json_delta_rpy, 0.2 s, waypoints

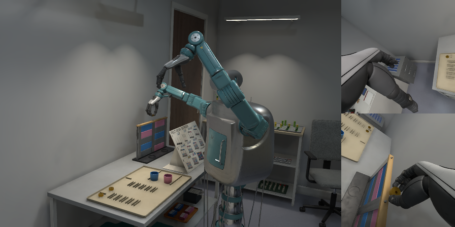R 283 -711 317, 1 0 -100, 95 32 1, 19, tips 15 31 124, 23 65 124, 4 66 123. L 478 183 624, 0 0 -100, -100 0 0, 96, tips 15 12 123, 21 -106 124, 4 -106 125. Base. Camera 950 1436 750, -35 -92 -18, -94 35 4

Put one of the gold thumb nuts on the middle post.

{"right": {"position": {"x": -6.4, "y": -6.8, "z": -12.0}, "rotation": {"roll": -0.1, "pitch": 0.5, "yaw": 1.0}, "grip": 0.04, "thumb": {"thumb_x": -0.1, "thumb_y": 14.1, "thumb_z": -4.2}, "index": {"index_x": -0.7, "index_y": -5.9, "index_z": -1.5}, "middle": {"middle_x": 0.4, "middle_y": -6.9, "middle_z": -2.5}}, "left": {"position": {"x": 0.2, "y": 0.3, "z": -0.1}}, "base": {"forward": -0.1, "left": 0.1, "turn_left": 0.0}}
